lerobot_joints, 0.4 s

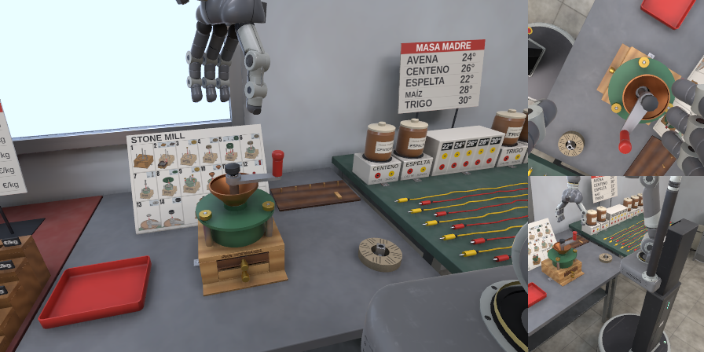R joints -25 8 10 91 -22 97 -26, 444 303 439, -8 13 -99, 87 50 -1, 112, tips 0 -73 176, 30 63 178, 0 63 178, -30 63 178. Torso joints 769. Base. Camera -80 323 533, 89 -13 -44, -16 -99 -3
{"j1.pos": -24.8, "j2.pos": 8.0, "j3.pos": 9.5, "j4.pos": 90.7, "j5.pos": -22.2, "j6.pos": 97.5, "j7.pos": -26.2, "grip.pos": 74, "thumb_x.pos": 0.0, "thumb_y.pos": -72.6, "thumb_z.pos": 176.4, "index_x.pos": 30.3, "index_y.pos": 62.8, "index_z.pos": 178.0, "middle_x.pos": 0.0, "middle_y.pos": 62.8, "middle_z.pos": 178.0, "ring_x.pos": -30.3, "ring_y.pos": 62.8, "ring_z.pos": 178.0, "t1.pos": 769.0, "forward.pos": 0.0, "left.pos": 0.0, "turn_left.pos": 0.0}

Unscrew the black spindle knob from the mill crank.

{"j1.pos": -28.2, "j2.pos": 10.0, "j3.pos": 6.4, "j4.pos": 93.8, "j5.pos": -21.7, "j6.pos": 85.9, "j7.pos": 18.5, "grip.pos": 54, "thumb_x.pos": 0.0, "thumb_y.pos": -58.5, "thumb_z.pos": 176.3, "index_x.pos": 30.3, "index_y.pos": 43.8, "index_z.pos": 178.0, "middle_x.pos": 0.0, "middle_y.pos": 43.8, "middle_z.pos": 178.0, "ring_x.pos": -30.3, "ring_y.pos": 43.8, "ring_z.pos": 178.0, "t1.pos": 769.0, "forward.pos": 0.1, "left.pos": 0.0, "turn_left.pos": 0.0}
